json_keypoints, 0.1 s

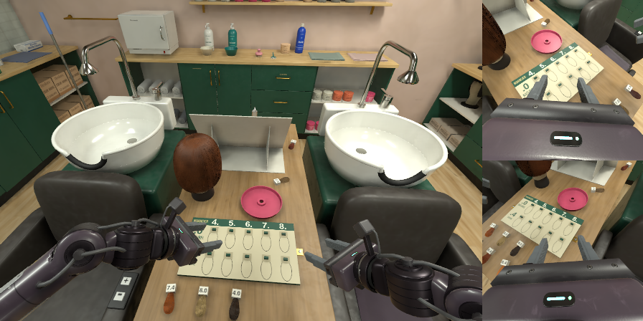R 452 -139 190, 59 48 -65, 63 -77 0, 60. L 453 141 191, 58 -50 -64, -65 -76 0, 60. Base. Head 8 40. Camera 138 12 717, 76 11 -64, 14 -99 0
{"right": {"points": [380.9, -197.5, 267.7, 426.7, -108.7, 190.2, 477.1, -170.3, 190.3]}, "left": {"points": [382.9, 200.8, 268.2, 427.2, 110.9, 191.1, 478.7, 171.6, 191.0]}, "base": [0.0, 0.0, 0.000], "head": [0.142, 0.691]}

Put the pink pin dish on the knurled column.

{"right": {"points": [381.0, -197.7, 249.1, 426.8, -108.9, 171.6, 477.2, -170.5, 171.6]}, "left": {"points": [383.0, 200.4, 249.5, 427.4, 110.5, 172.5, 478.8, 171.2, 172.4]}, "base": [-0.1, -0.2, 0.000], "head": [0.143, 0.691]}
